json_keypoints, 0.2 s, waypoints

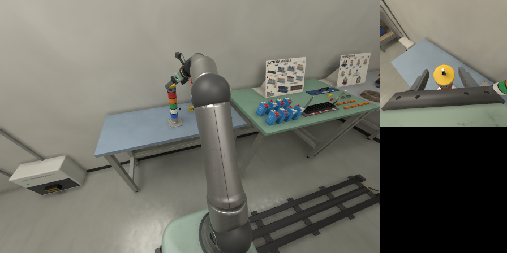R 743 39 1057, 54 54 -64, 71 -71 0, 74. Base. Camera 12 128 1396, 70 -20 -69, -27 -96 0
{"arm": {"points": [678.3, -26.1, 1134.2, 710.0, 72.4, 1057.2, 776.5, 5.9, 1057.0]}, "base": [0.0, 0.0, 0.000]}

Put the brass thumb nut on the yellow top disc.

{"arm": {"points": [658.8, -40.9, 1141.6, 690.5, 57.4, 1064.6, 757.0, -9.0, 1064.3]}, "base": [0.0, 0.2, 0.000]}
